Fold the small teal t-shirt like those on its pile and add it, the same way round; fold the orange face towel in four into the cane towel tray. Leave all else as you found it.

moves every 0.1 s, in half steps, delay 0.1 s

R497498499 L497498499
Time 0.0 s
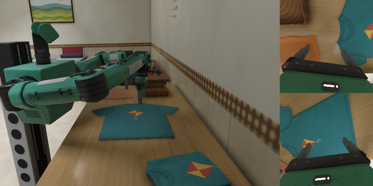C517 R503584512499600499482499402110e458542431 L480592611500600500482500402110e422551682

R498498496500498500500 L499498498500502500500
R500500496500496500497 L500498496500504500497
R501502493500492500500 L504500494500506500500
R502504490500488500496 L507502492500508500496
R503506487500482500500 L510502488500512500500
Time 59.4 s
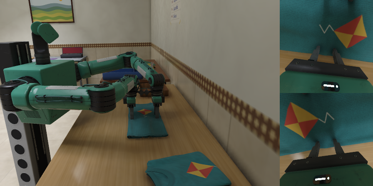C517 R487618534500600500505500400045e463558444 L524618536500600500496500600044e483544617

hold
R499506498500502500496 L497506499500500500497
hold
R497506499500500500496 L498508501500500500496
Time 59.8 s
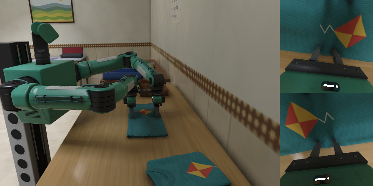C517 R487618534500600500505500400042e463558444 L524618536500600500496500600042e483545617

hold
R500506500500500500495 L498508501500500500495
hold
R499506498500500500496 L498506501500500500496
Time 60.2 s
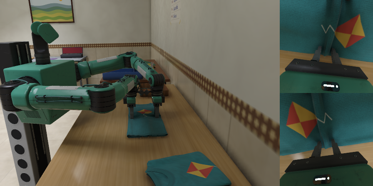C517 R487618534500600500505500400034e463558444 L524618536500600500496500600034e483545617

hold
R499506498500500500496 L497508499501500502496
hold
R497506499500500500495 L497508499500500500495
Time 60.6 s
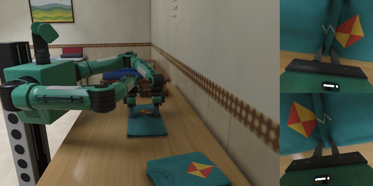C517 R487618534500600500505500400027e463558444 L524618536500600500496500600028e483545617

hold
R499506498500500500496 L498506501500500500496
hold
R499506498500500500495 L499508498500500500495
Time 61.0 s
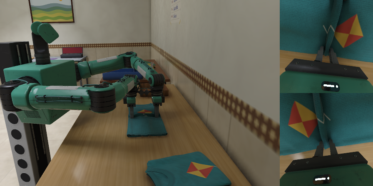C517 R487618534500600500505500400021e463558444 L524618536500600500496500600021e483545617

hold
R497504499500500500495 L498508501500500500495
R499506498 L498506501
R499506498500500500493 L498506501501500502493
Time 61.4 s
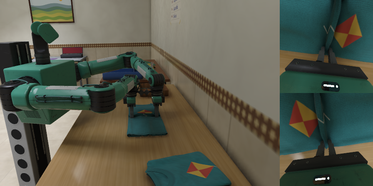C517 R487618534500600500505500400013e463558444 L524618536500600500496500600014e483545617

R497506499500500500493 L498508501501500502493
hold
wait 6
L499506498
hold
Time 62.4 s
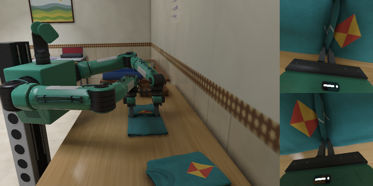C517 R487618534500600500505500400008e463558444 L524618536500600500496500600008e483545617

L498508501
hold
hold
hold
hold
hold
hold
hold
L498506501
hold
hold
L498508501
hold
hold
hold
hold
hold
hold
hold
hold
hold
hold
hold
hold
hold
L498506501
hold
L498508501
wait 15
R499504498 L498502501
R499498498 L498498501
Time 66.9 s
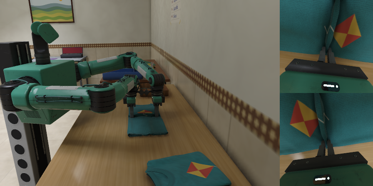C517 R487618534500600500505500400008e463558444 L524618536500600500496500600008e483545617

R497490499 L499492498
R497482499 L499482498
R497474499 L497472499
R497466499 L497466499
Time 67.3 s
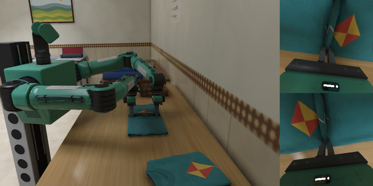C517 R487617534500600500505500400008e463557444 L525616536499600500496500600008e483544617

R497460499 L497462499
R499458498 L499458498
R499458498 L499456498e497478495
R497456499 L497456499
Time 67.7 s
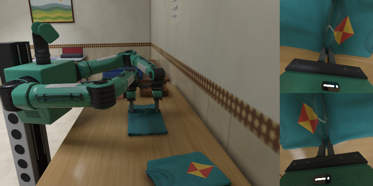C517 R487609534500600500505500400008e463553444 L525608536499600500496500600008e482541618

R497454499 L497454499
R497456499 L497456499
R497458499 L499456498
R497456499e497476504 L499456498
